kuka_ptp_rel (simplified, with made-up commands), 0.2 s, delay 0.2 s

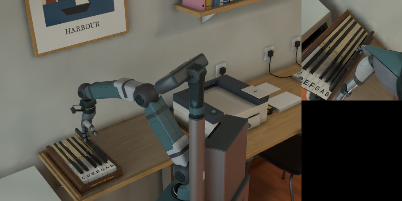R joints 8 27 81 72 21, 569 -45 136, -53 29 -80, 70 -39 -60, 96, tips 15 -36 106, 23 130 107, 3 130 108. Torso joints 476. Base. Camera -565 1290 1233, 46 -76 -47, -87 -49 -5

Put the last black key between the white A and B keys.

PTP_REL {A1 0.12, A2 -0.01, A3 0.68, A4 -1.15, A5 -0.50}
SET_index({index_x -1.0, index_y 0.1, index_z 0.0})
SET_middle({middle_x 1.0, middle_y -0.9, middle_z 0.1})
